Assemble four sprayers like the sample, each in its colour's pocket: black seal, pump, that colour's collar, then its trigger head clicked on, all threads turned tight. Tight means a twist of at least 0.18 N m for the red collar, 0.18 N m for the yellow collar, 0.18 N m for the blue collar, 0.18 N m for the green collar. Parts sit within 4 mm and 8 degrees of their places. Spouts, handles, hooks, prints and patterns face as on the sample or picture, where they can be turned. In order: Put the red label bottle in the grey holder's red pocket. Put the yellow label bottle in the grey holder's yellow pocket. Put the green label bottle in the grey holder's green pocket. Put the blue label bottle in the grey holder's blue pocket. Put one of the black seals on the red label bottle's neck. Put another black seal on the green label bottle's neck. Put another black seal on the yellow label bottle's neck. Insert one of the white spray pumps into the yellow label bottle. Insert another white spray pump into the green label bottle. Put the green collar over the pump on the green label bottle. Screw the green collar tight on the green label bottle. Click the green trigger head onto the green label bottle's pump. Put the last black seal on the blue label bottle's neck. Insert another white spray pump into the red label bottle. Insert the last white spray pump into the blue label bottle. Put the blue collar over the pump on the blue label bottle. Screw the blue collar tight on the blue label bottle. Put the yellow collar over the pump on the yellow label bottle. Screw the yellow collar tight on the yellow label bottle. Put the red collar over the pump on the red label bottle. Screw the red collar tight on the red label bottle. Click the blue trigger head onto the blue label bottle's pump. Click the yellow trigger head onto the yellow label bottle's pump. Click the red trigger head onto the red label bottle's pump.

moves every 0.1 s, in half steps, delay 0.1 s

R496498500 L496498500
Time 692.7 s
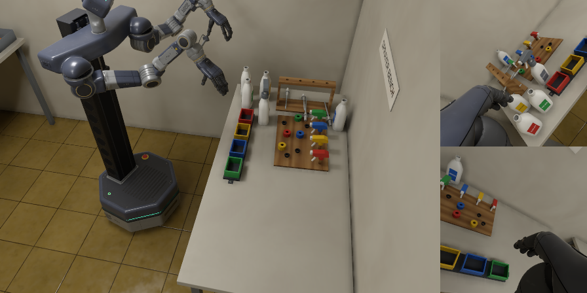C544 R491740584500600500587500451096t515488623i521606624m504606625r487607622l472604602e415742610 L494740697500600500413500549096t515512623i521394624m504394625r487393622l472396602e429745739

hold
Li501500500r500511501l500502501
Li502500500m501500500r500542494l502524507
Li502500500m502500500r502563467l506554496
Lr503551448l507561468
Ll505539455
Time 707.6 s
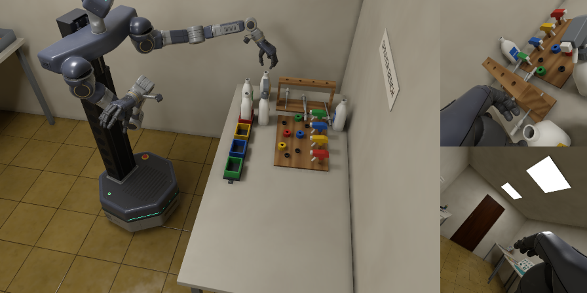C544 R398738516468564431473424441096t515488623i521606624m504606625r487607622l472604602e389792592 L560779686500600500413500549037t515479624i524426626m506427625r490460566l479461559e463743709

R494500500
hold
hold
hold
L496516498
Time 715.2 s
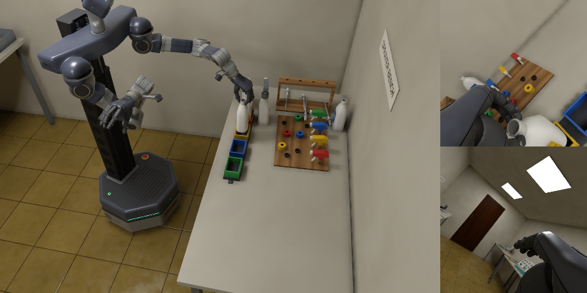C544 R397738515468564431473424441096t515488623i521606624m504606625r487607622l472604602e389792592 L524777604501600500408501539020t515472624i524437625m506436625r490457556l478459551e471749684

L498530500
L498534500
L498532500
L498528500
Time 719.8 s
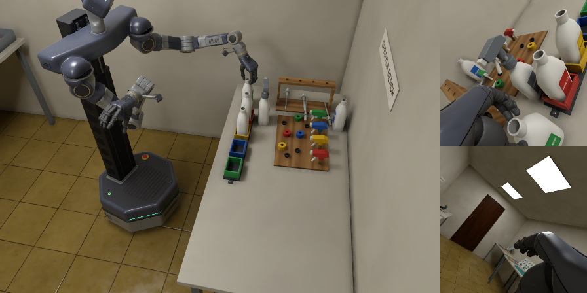C544 R397738515468565431473424441096t515488623i521606624m504606625r487607622l472604602e389792592 L534792670500600501429500571038t515480624i524427626m506427626r490460566l479461559e449763718

Lt500488500i500512500m500512500
Lt500495499i500503499m500502499r500500499
Lt500498500i500503500m500503500r500499500
Lt500499500i499503500m500502500
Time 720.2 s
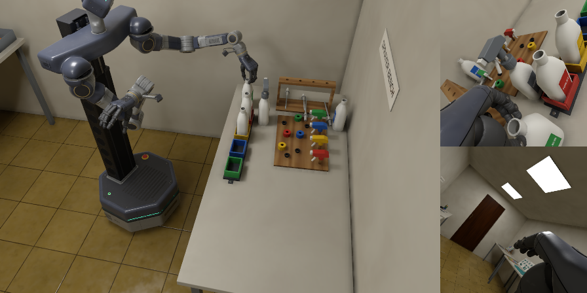C544 R397738515468564431473424441096t515488623i521606624m504606625r487607622l472604602e389792592 L534792670500600501429500571024t515473624i524434625m506433625r490460566l479461559e449763718

Lt500494499i499506499m500506499r500500499l500500499
Lt501490498i499507498m500506498r500500497l500500497
Lt501488497m500506498
Lr500500497
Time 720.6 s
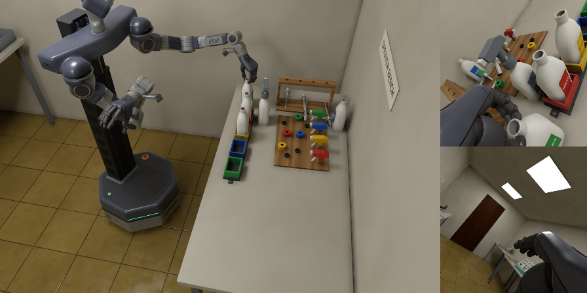C544 R397738515468564431473424441096t515488623i521606624m504606625r487607622l472604602e389792592 L534792670500600501429500571021t515472624i524437625m507436625r490460564l479460558e449763718

Li499505499r500500497l501499498
Ll501499498
Lr500500497l501499498
Ll500500498
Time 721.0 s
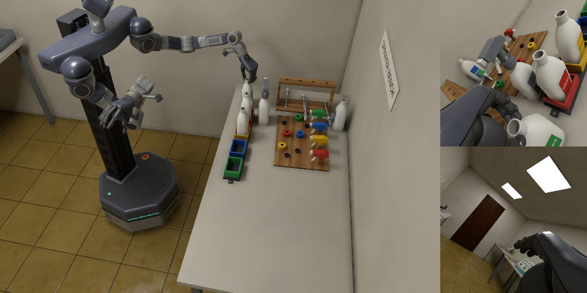C544 R397738515468564431473424441096t515488623i521606624m504606625r487607622l472604602e389792592 L534792670500600501429500571020t515472624i523436625m507436625r490460560l479460555e449763718

L498496500r500499497l500500498
L498488500
L498478500r500499498l500499498
L496468498
L496458498
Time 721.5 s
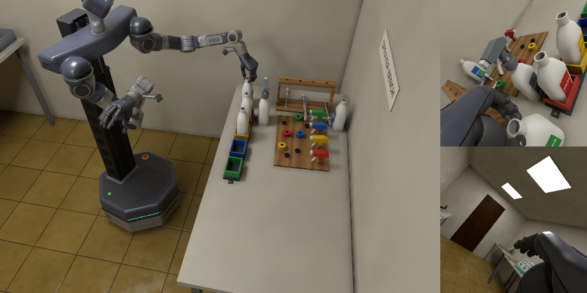C544 R397738515468564431473424441096t515488623i521606624m504606625r487607622l472604602e389792592 L534790670500600501429500571020t515472624i523436625m507436625r490459558l479459553e449762718

L496450498500502500500r499499499
L496442498
L496432494500502500500e518460501
L497424492500504500500e520450501
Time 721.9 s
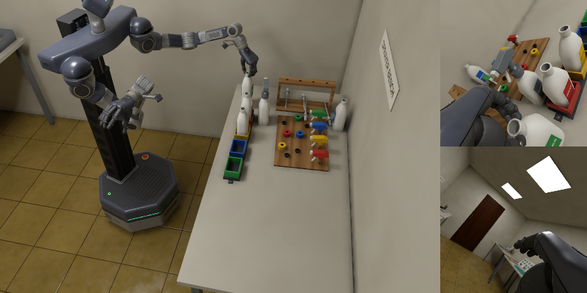C544 R397738515468564431473424441096t515488623i521606624m504606625r487607622l472604602e389792592 L533779669500600500430500571020t515472624i523436625m507436625r490458557l478459552e452757718

L495416486
L493410479500502500500
L492404469500502500500
L491402459500502500500
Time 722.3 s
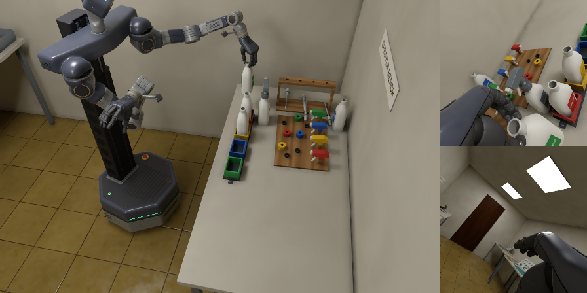C544 R397738515468564431473424441096t515488623i521606624m504606625r487607622l472604602e389792592 L533764667500600500431500573020t515472624i523436625m507436625r490458556l478459551e456746718

L488408447500502500500e530436470
L486416437500502500500e526436468
L483426425500502500500
L482438415
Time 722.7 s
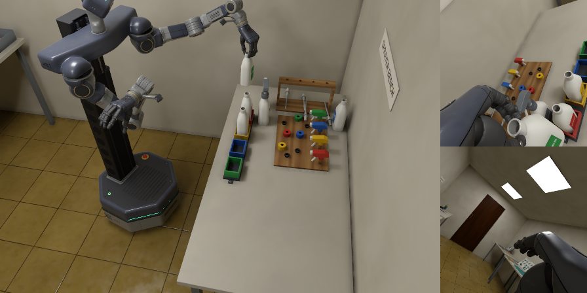C544 R397738515468564431473424441096t515488623i521606624m504606625r487607622l472604602e389792592 L531741655500600501433500574020t515472624i523436625m507436625r490458556l478459551e463732712

L480452408
L479466402
L479478398e520474441
L479488396e516478443
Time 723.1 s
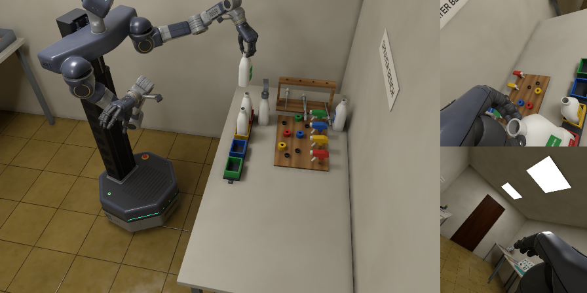C544 R397738515468564431473424441096t515488623i521606624m504606625r487607622l472604602e389792592 L528731635500600501433499574020t515472624i523436625m507436625r490458556l478459551e468724700

L477498396
L477506396
L479514396498498498500
L479522398e508500436
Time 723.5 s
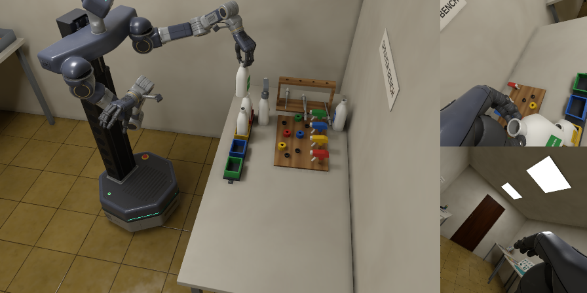C544 R397738515468564431473424441096t515488623i521606624m504606625r487607622l472604602e389792592 L524730612499600501433499574020t515472624i523436625m507436625r490458556l478459551e472721686

L479532402500496500500e507500432
L479536404e503508434
L478544406500496500500e501512434
L480550408e496516436
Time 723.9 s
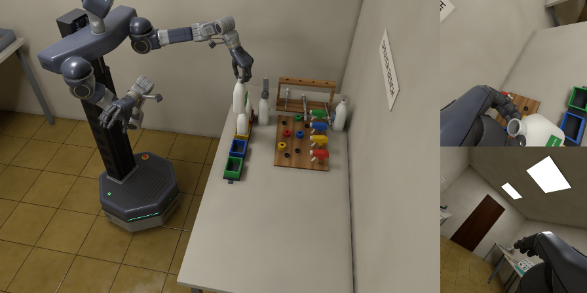C544 R397738515468564431473424441096t515488623i521606624m504606625r487607622l472604602e389792592 L520737590500600501431499573020t515472624i523436625m507436625r490458556l478459551e474721672

L482552411498496498500
L482552413498496498500
L480554412500494500500
L480556414500494500500
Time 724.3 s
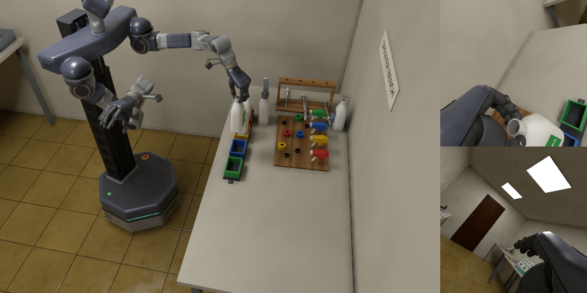C544 R397738515468565431473424441096t515488623i521606624m504606625r487607622l472604602e389792592 L517749569500600500429500570020t515472624i523436625m507436625r490458556l478459551e473725657

L482558419500494498500
L483558425500494498500e471514432
L484556437498496500500e474510438
Re500498506 L489550451498496500500e474516448
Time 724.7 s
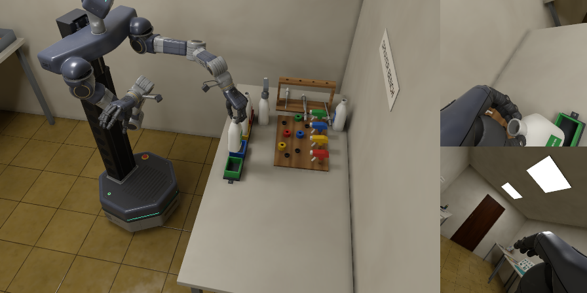C544 R397738515468565431473424441096t515488623i521606624m504606625r487607622l472604602e389792593 L513762551499600501426499567020t515472624i523436625m507436625r490458556l478459551e467729640

L492542469498496498500e480520465
Re504500502 L495536484e487516479
L498518494500498500500
L496504500500498500500
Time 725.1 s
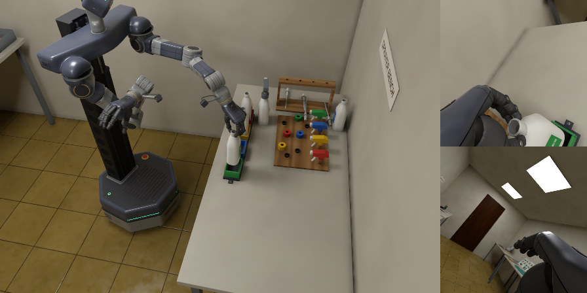C544 R397738515468565431473424441096t515488623i521606624m504606625r487607622l472604602e388792593 L512772543500600500424500565020t515472624i523436625m507436625r490458556l478459551e463732633

hold
L498498504
hold
hold
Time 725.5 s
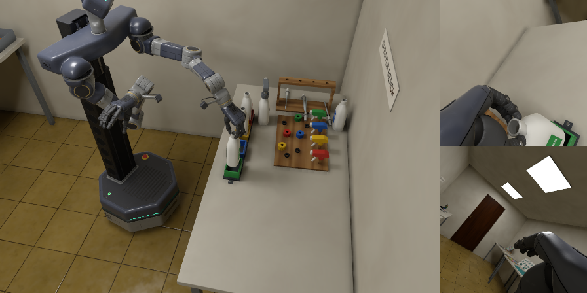C544 R397738515468565431473424441096t515488623i521606624m504606625r487607622l472604602e389792593 L512773542500600501424499565020t515472624i523436625m507436625r490458556l478459551e463732632

L498500504
L500500506
hold
hold
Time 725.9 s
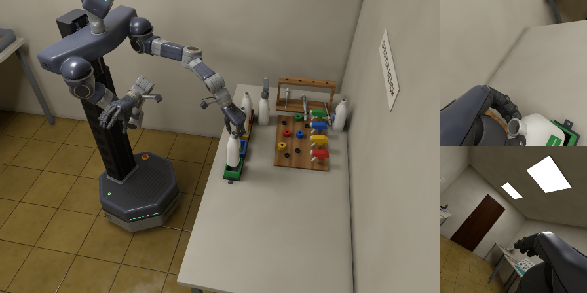C544 R397738515468565431473424441096t515488623i521606624m504606625r487607622l472604602e389792593 L512773543500600501424499565020t515472624i523436625m507436625r490458556l478459551e463732633

hold
L494512500500498500500
L492524499498496498500
L492528499
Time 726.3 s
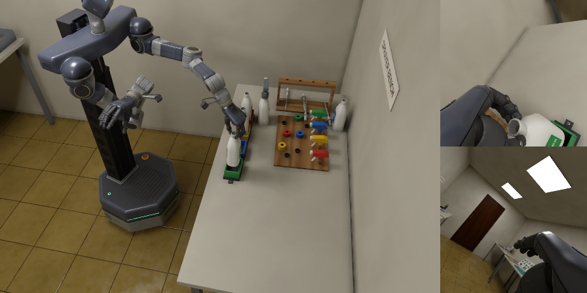C544 R397738515468565431473424441096t515488623i521606624m504606625r487607622l472604602e389792593 L512774543500600501423499564020t515472624i523436625m507436625r490458556l478459551e463733633

L496526502
L498530502
L498532502
L498532502
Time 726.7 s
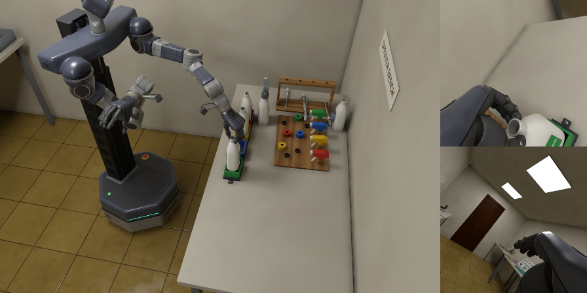C544 R397738515468565431473424441096t515488623i521606624m504606625r487607622l472604602e389792593 L511781542501600500423501563020t515472624i523436625m507436625r490458556l478459551e464737634

L498528502
L498522502
L498514502
hold
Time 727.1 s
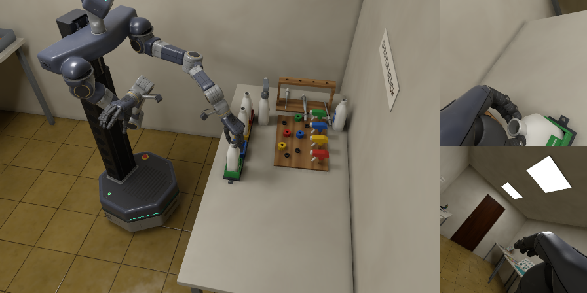C544 R397738515468565431473424441096t515488623i521606624m504606625r487607622l472604602e389792593 L511788542500600500423500563020t515472624i523436625m507436625r490458556l478459551e463740634

hold
hold
L498500502t500494499i500503499m499503499
Lt500499500i500501500m500501500
Lt500502500i500498500m500498500
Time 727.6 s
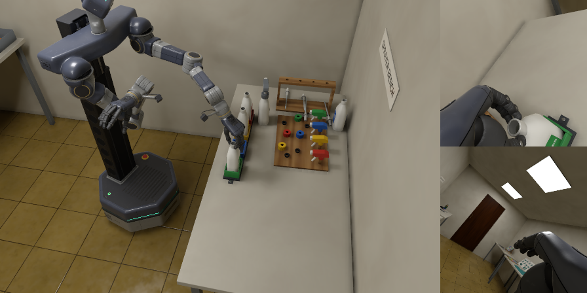C544 R397738515468565431473424441096t515488623i521606624m504606625r487607622l472604602e389792593 L511789543501600500423501563021t515472624i524436625m506436625r490458556l478459551e463741634

Lt500503500i500497500m501497500
L498488502t500503500i500496500m500496500
L498478502t500506500i500492500m500493500r500501502l500501502
L498468502r500501504l500501504
L498462502t500503500l500501503
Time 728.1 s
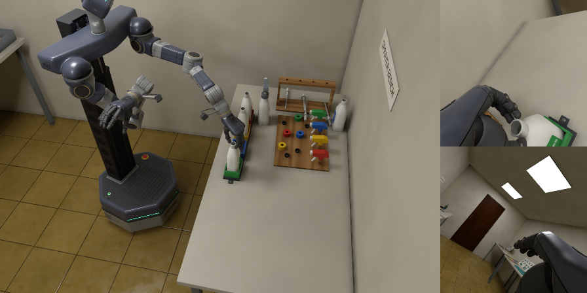C544 R397738515468565431473424441096t515488623i521606624m504606625r487607622l472604602e389792593 L511787542501600500423500563030t515476624i524431626m507431626r490458557l478459552e463740634

L498456502i500499500r500501506l501502503
L498454502l501502503
L496460502r500500505e499476492
L496468502r500500502e499478492
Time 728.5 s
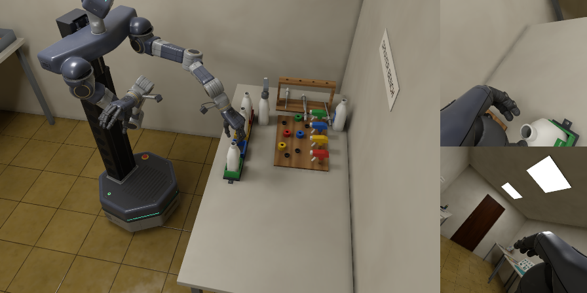C544 R397738515468565431473424441096t515488623i521606624m504606625r487607622l472604602e389792593 L511778543501600500423501563037t515479624i524427626m507427626r490460563l479461556e464736633

Re504502498 L498482502r500500502l500500502
L498496502
hold
hold
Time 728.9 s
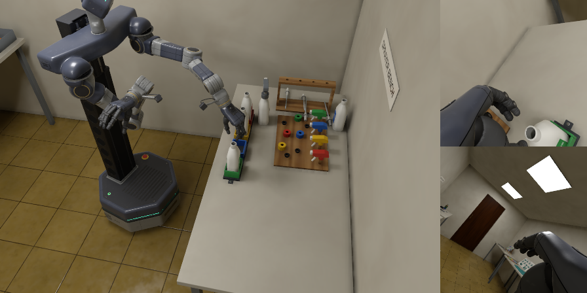C544 R397739515468565431473424441096t515488623i521606624m504606625r487607622l472604602e389792593 L511774543500600500423500563037t515479624i524427626m507427626r490460566l478462559e464734633

Ll501499500
B505504500
L498498502 B512511500
B521518500
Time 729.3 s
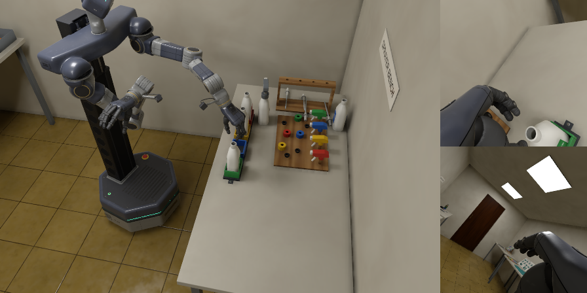C544 R397738515468565431473424441096t515488623i521606624m504606625r487607622l472604602e390792593 L512773543501600500423501563037t515479624i524427626m507427626r490460566l479461559e464734633

B529525500
B537531501
R502498504 B542535501
B545539500
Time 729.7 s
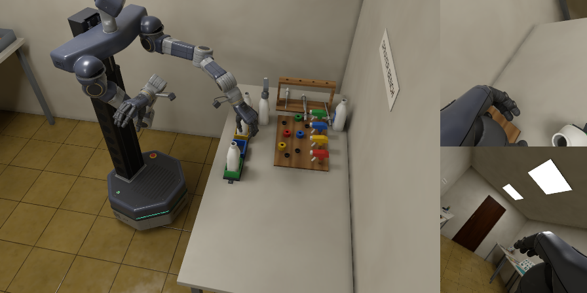C544 R414738518468565431473424441096t515488623i521606624m504606625r487607622l472604602e406792596 L528774546501600500422501563037t515479624i524427626m507427626r490460566l479461559e480734636

B547541500
B549541500
B548541501
B545539501
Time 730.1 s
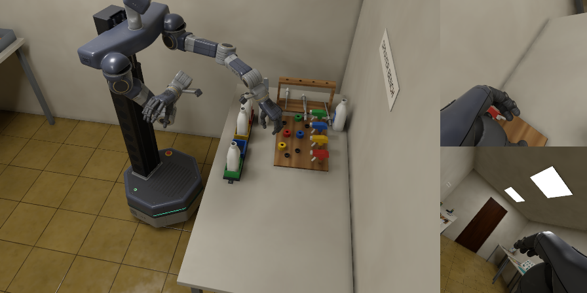C544 R441738524468565431473424441096t515488623i521606624m504606625r487607622l472604602e433792602 L555774551501600500422501563037t515479624i524427626m507427626r490460566l479461559e507734642

B542535500
B537531500
B530526500
B522519500
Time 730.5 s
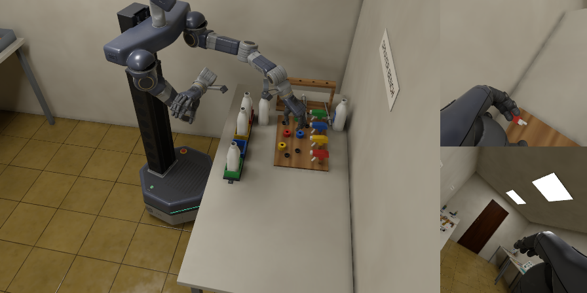C544 R466738529468564430473424441096t515488623i521606624m504606625r487607622l472604602e457792606 L580774556500600500422500563037t515479624i524427626m507427626r490460566l479461559e532733647

B513511500
B505504500
hold
hold
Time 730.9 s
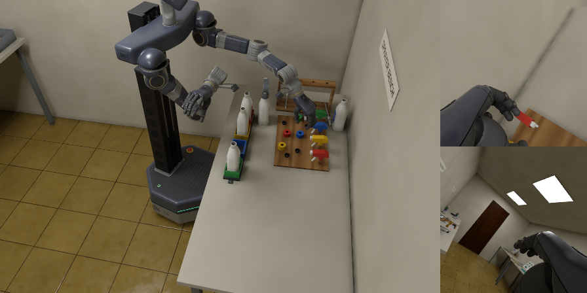C544 R475738531468564430473423441096t515488623i521606624m504606625r487607622l472604602e466792608 L589774558500600500422500563037t515479624i524427626m507427626r490460566l479461559e540733649

hold
hold
hold
hold
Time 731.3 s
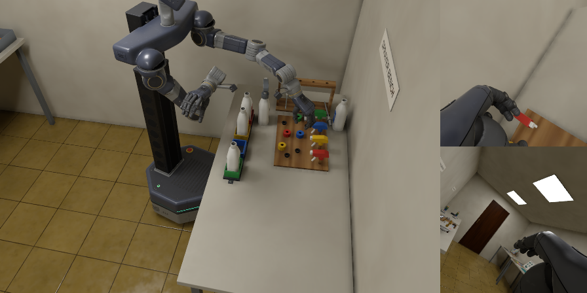C544 R474738530468565431473424441096t515488623i521606624m504606625r487607622l472604602e465792608 L588774558501600500422501563037t515479624i524427626m507427626r490460566l479461559e540733648

hold
hold
hold
hold
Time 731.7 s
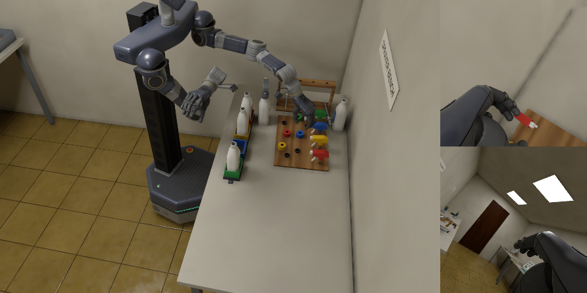C544 R474738530468565431473424441096t515488623i521606624m504606625r487607622l472604602e466792608 L588774558501600500422501563037t515479624i524427626m507427626r490460566l479461559e540734648

Le494514494
Le491528489
Le489530487
Le489524485
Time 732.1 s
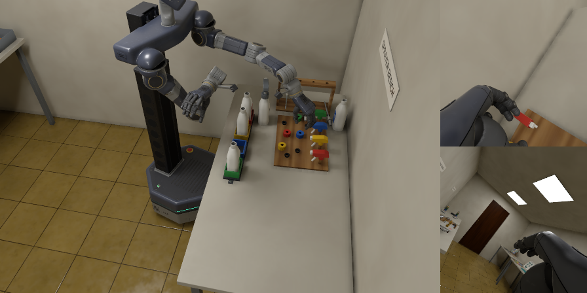C544 R474738530468565431473424441096t515488623i521606624m504606625r487607622l472604602e465792608 L588774558500600500422501563037t515479624i524427626m507427626r490460566l479461559e539736647

Le487524485
Le485524483
Le483524483
Le483520483
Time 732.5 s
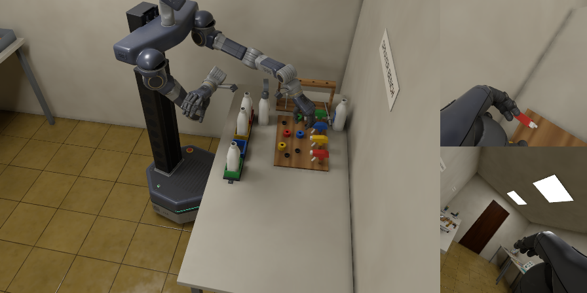C544 R474738530468565431473424441096t515488623i521606624m504606625r487607622l472604602e466792608 L588774558500600500422500563037t515479624i524427626m507427626r490460566l479461559e537742645

Le481518481
hold
hold
hold
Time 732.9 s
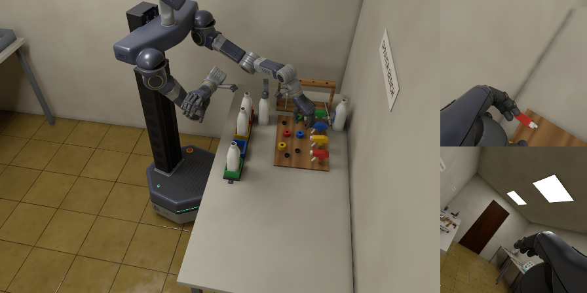C544 R474738530468565431473424441096t515488623i521606624m504606625r487607622l472604602e465792608 L588774558500600500422500563037t515479624i524427626m507427626r490460566l479461559e534746642

R494496494500498500500 L507496509498496500500
R489494485500494500500 L519492515494492502500
R487496481500488500500 L529492522492490501500
R487498479500482500500 L538492529490488501500
